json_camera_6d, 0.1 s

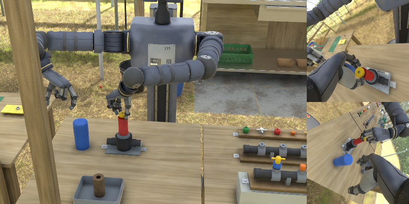R -358 8 1483, -12 97 22, 99 13 -5, 79, tips 15 -1 124, 23 94 125, 6 94 125, -10 40 66, -21 39 60. L -120 45 1497, 1 88 48, 62 37 -69, 37, tips 15 -21 125, 24 -72 125, 6 -73 126, -10 -40 66, -21 -39 59. Base. Camera 930, 0 -87 -49
{"right": {"position": [-0.358, 0.008, 1.483], "rotation": [0.075, -0.212, 0.974, 0.990, 0.131, -0.048], "gripper": 0.079, "thumb": [0.015, -0.001, 0.124], "index": [0.023, 0.094, 0.125], "middle": [0.006, 0.094, 0.125], "ring": [-0.010, 0.040, 0.066], "little": [-0.021, 0.039, 0.060]}, "left": {"position": [-0.120, 0.045, 1.497], "rotation": [0.785, -0.302, 0.541, 0.620, 0.373, -0.690], "gripper": 0.037, "thumb": [0.015, -0.021, 0.125], "index": [0.024, -0.072, 0.125], "middle": [0.006, -0.073, 0.126], "ring": [-0.010, -0.040, 0.066], "little": [-0.021, -0.039, 0.059]}, "base": [0.000, 0.000, 0.000]}

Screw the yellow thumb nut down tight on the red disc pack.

{"right": {"position": [-0.358, 0.008, 1.483], "rotation": [0.075, -0.212, 0.974, 0.990, 0.132, -0.047], "gripper": 0.079, "thumb": [0.015, 0.000, 0.124], "index": [0.023, 0.094, 0.125], "middle": [0.006, 0.094, 0.125], "ring": [-0.010, 0.040, 0.065], "little": [-0.021, 0.039, 0.060]}, "left": {"position": [-0.120, 0.044, 1.496], "rotation": [0.440, -0.432, 0.788, 0.898, 0.212, -0.385], "gripper": 0.037, "thumb": [0.015, -0.021, 0.124], "index": [0.024, -0.072, 0.125], "middle": [0.006, -0.073, 0.126], "ring": [-0.010, -0.041, 0.066], "little": [-0.021, -0.039, 0.059]}, "base": [0.000, 0.000, 0.000]}
